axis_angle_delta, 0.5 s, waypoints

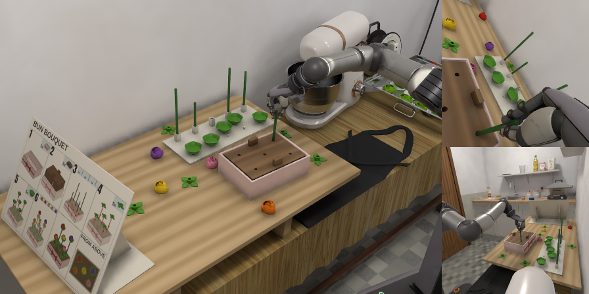R 395 -438 286, 0 0 -100, 53 -85 0, 0, tips 13 31 105, 20 43 106, 6 43 106, -8 35 51. Base. Camera 1140 714 1167, -35 -72 -59, -91 42 2

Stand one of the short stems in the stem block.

position: 0.1 -0.2 -4.3; rotation: -0.30 0.95 -0.01 0.7; thumb: 0.1 0.7 -0.2; index: -0.1 -0.3 -0.1; middle: 0.0 -0.3 -0.1; ring: 0.0 0.0 0.0
base: 0.0 0.0 0.0
